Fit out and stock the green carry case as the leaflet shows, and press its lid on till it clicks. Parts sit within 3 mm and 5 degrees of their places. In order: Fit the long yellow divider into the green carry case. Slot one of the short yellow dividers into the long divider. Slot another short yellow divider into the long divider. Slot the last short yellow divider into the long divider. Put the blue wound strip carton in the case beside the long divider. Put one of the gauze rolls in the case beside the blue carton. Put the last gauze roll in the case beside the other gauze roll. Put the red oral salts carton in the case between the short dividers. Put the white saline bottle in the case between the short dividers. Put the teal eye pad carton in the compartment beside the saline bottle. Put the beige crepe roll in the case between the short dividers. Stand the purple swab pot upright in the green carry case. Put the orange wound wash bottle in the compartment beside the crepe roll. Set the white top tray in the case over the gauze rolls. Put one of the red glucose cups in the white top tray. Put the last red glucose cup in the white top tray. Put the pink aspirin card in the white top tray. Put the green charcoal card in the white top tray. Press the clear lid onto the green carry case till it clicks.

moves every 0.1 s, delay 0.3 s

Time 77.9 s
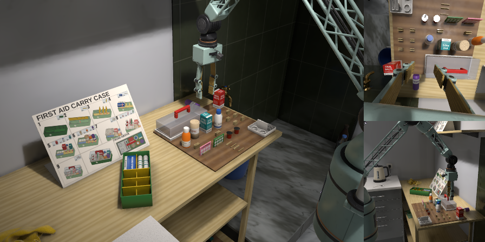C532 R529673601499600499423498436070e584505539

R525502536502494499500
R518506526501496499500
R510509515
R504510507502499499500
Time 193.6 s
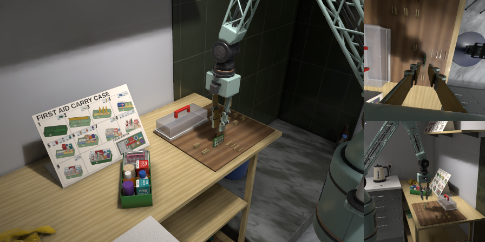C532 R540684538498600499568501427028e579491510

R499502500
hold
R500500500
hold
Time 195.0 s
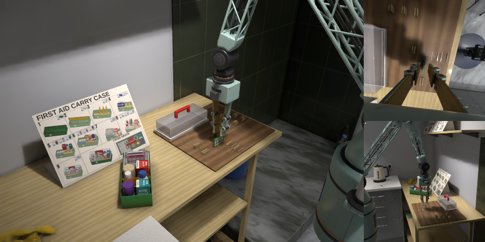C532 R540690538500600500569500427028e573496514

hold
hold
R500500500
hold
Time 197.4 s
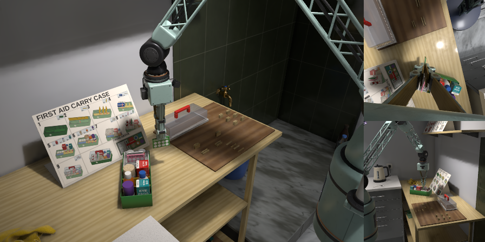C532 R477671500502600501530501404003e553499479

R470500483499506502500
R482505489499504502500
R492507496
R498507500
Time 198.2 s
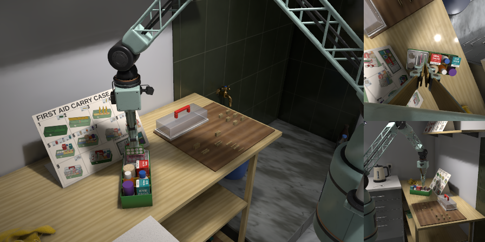C532 R453669485500600500513500401003e542508470

hold
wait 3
R499503500501500497500
R498506500501500495500
R496509499501500493500
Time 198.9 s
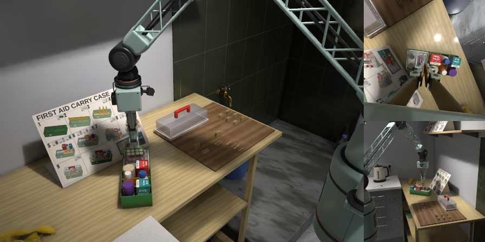C532 R453670485500600500513500401003e542508470

R497511500501500493500
R498518500501500495500
R499522500
R500519499
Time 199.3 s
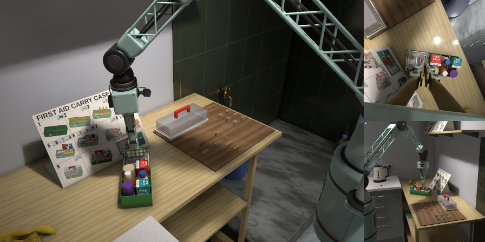C532 R453672485506600501513500401003e537513470

R500512500
R499506500
R499503500
R500501500500500502500
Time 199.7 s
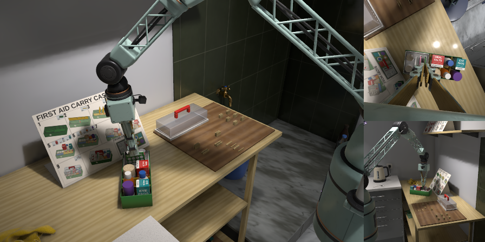C532 R452680485511599502513500401003e532520470

R501501500499500504500
R503500501499500506500
R503501501499500506500
R503501500499500505500
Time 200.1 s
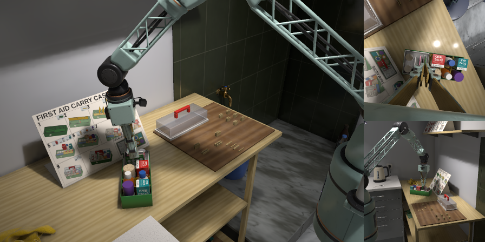C532 R452682485510599502513500401003e531520470

R503501500500500504500
R502501500500500502500
hold
hold
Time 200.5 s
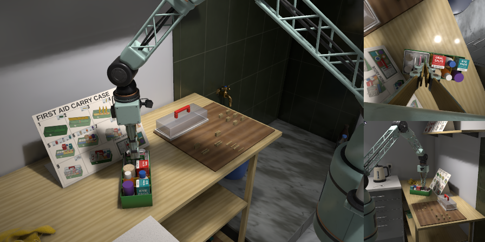C532 R453682485502600500513500401003e535516471

R500500500500500500510
R500500500500500500506
hold
hold
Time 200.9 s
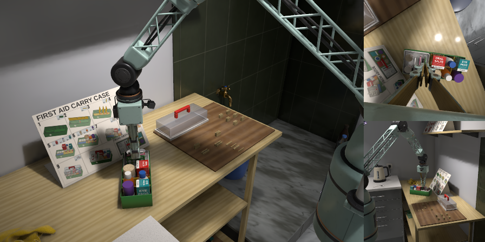C532 R454683485500600500513500401003e536515471

R500499500
R500492500
R500485501500500500527
R503481506500499500500
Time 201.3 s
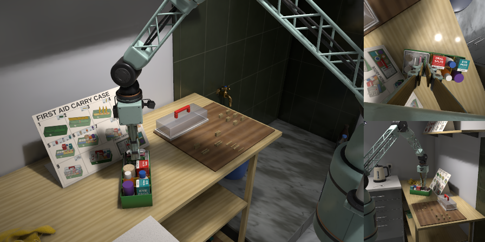C532 R454683485500600500513500401012e536515471

R507482515500497500500
R516487532499494500500
R523491546499491500500
R527495555500490499500
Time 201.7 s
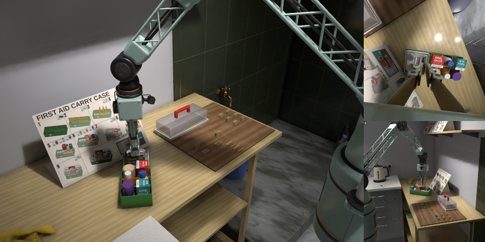C532 R454677486500600501514501401013e539512471

R528497556500489499500
R529499557500489499500
R529499558501489499500
R528498558501489499500
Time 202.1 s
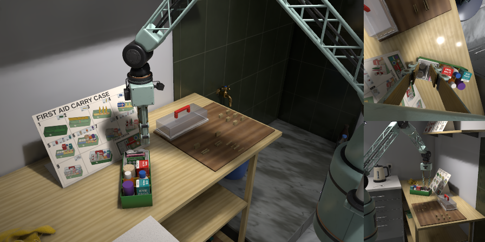C532 R462673503499600500525500403039e545507482

R528498558501489499500
R529498558502489500500
R528499556502489500500
R529499557502489499500
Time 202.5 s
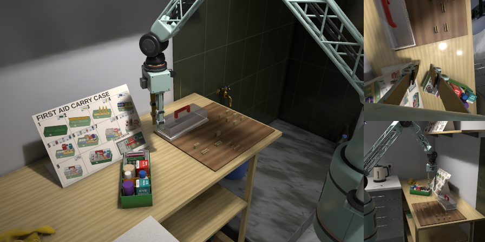C532 R474672528500600499541499409039e552505496

R529499557502489499500
R527499554501490499500
R525500550501491499500
R519504541502492499500
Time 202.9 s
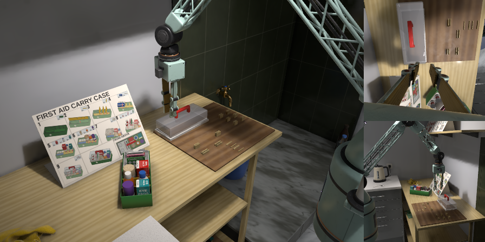C532 R485671550499600499554500416039e560505510

R515506530502494499500
R508508517
R503510507
R500508501502500500500
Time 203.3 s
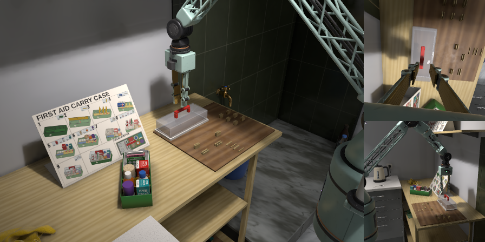C532 R497672574500600498567499426039e565507523

R499505500
R500503500
hold
hold
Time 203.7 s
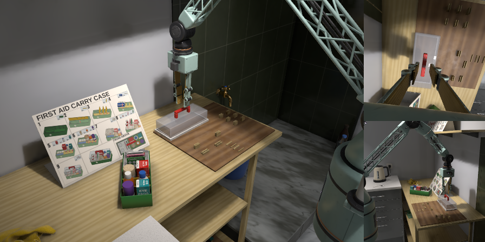C532 R499675579500600499569499428039e565509526

hold
hold
hold
hold
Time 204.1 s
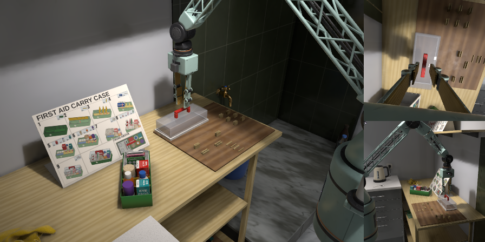C532 R499676579500600500569500428039e565509526

R499507500
R499515499
R499522499
R500523500
R500520500
R500514500500500500461
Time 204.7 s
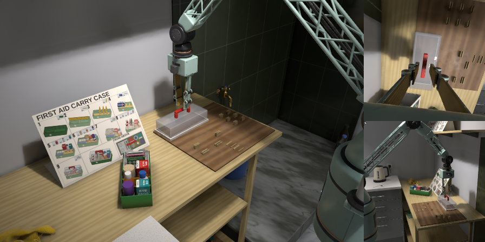C532 R498679579500600500569500428039e564511527

hold
R500502500
hold
hold
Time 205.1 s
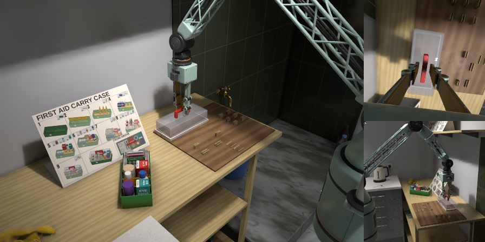C532 R498687579500600500569500428039e560516529

hold
R500499500
R500492500
R500482499
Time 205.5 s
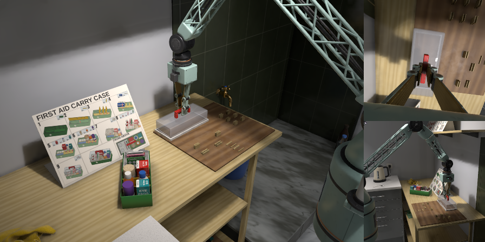C532 R498688579500600500569500428015e560516529

R498466496500499500500
R495455490500497500500
R489455476500494500500
R483465462500490499500
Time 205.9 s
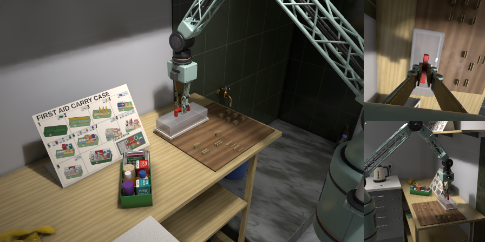C532 R498685579500600500569500428014e562514528

R478478450500487499500
R475487445499486499500
R474492443499486500500
R474494443498485500500
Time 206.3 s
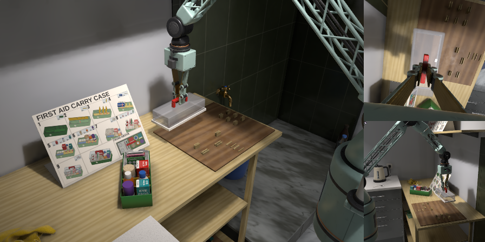C532 R494667569499600501575501434014e566504517

R475494443498485500500
R475494443498485500500
R475493443498485500500
R475493443499485501500
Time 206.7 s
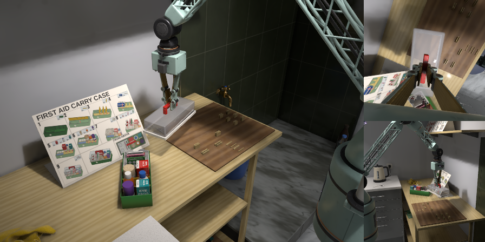C532 R484663545500600502588500452014e561500503

R474493443499485501500
R474493443498486501500
R474494444498486500500
R475494444498485500500
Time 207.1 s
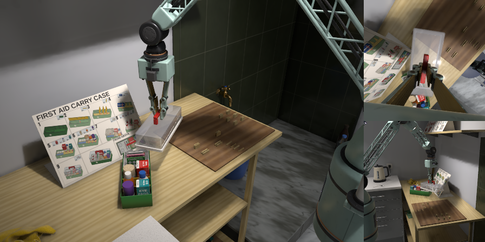C532 R474660521501600501596500473014e557498489

R476495445499486500500
R478495450499487501500
R481499459498489501500
R485502468498492501500
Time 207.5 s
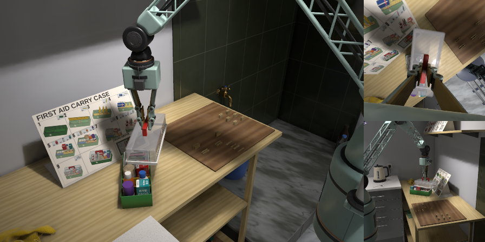C532 R463658496501600501600499494014e552499475

R491506481498495501500
R497508492
R499507499
R500504501
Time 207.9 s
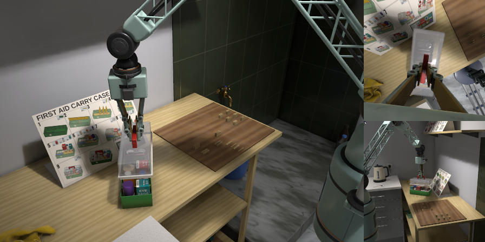C532 R455657478501600501599499511014e548501465

R500502501
R500501500
hold
hold
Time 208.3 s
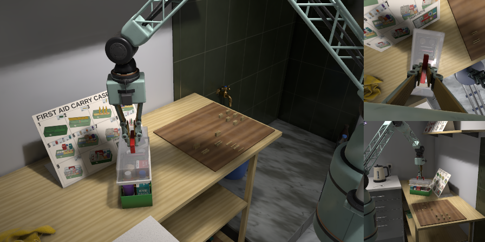C532 R454660475500600500599500513014e546503465

hold
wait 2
R501506500
R501513501
R500521501
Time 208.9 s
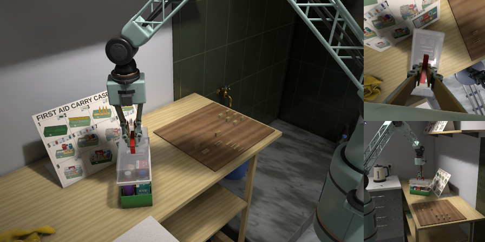C532 R454660475500600500599500513014e546503465

R500523500
R500522500
R500517500
R500514500
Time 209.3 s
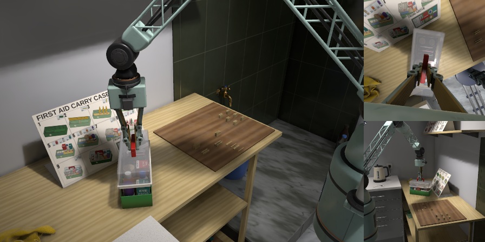C532 R455665476500600500599500513014e544505465

R500512500
R500510500
R501508500
R500510500
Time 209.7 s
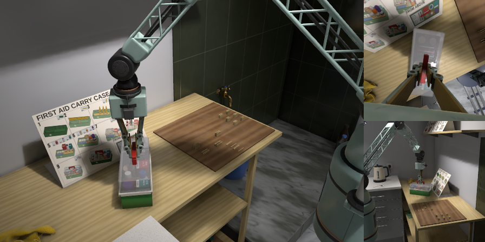C532 R454674476500600500599500512014e540509465

R500512501
R500512501
hold
hold
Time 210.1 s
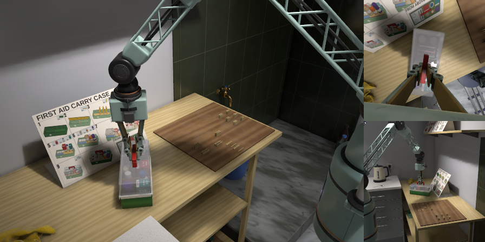C532 R454676475500600500599500513014e539510465

R500508501
R500504501
R500501501
R500498501
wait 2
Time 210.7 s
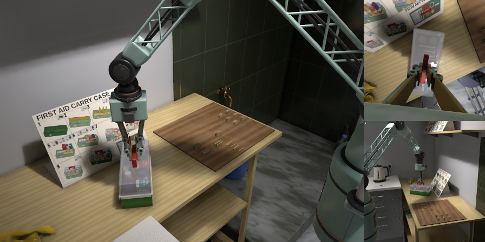C532 R454676475500600500599500513014e539510465

hold
hold
R500500501500500500510
R500500501500500500508
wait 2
R500499500
R500493500
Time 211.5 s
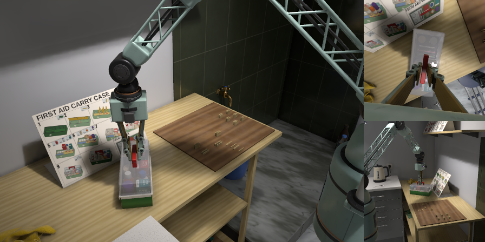C532 R454676476500600500599500513020e539510466

R500484500
R501470500
R500460500
R500455500
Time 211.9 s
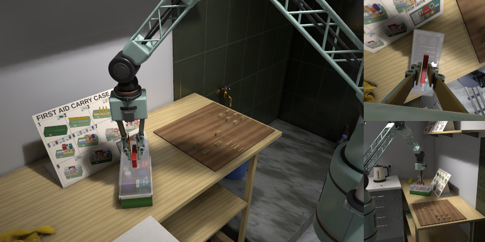C532 R454675476500600500599500513023e540510466

R500456500
R500461500
R500467500
R499477500
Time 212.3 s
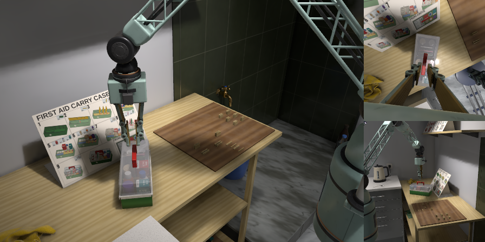C532 R454657476499600500599501513023e547502465

R499487500
R499495500
R500499500
hold
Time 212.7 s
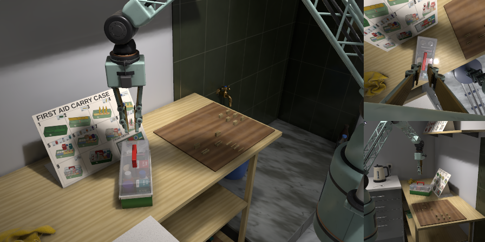C532 R455644476499600500599501513023e554496464

hold
hold
hold
hold
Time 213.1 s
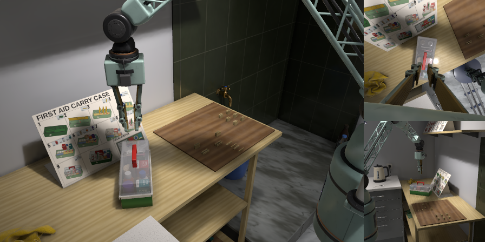C532 R454644476500600500599500513023e554496464

hold
hold
hold
hold
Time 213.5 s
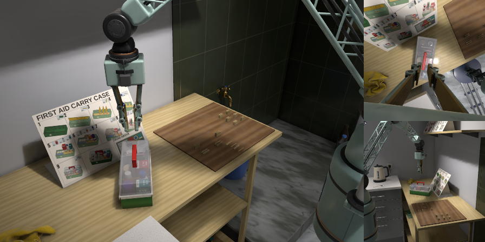C532 R454644476500600500599500513023e554496464

hold
hold
hold
hold
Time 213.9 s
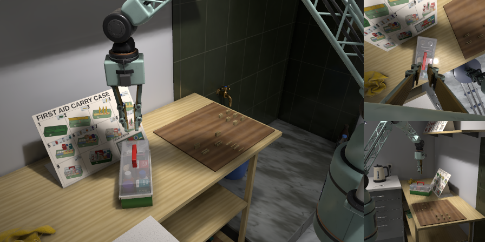C532 R454644476500600500599500513023e554496464

done
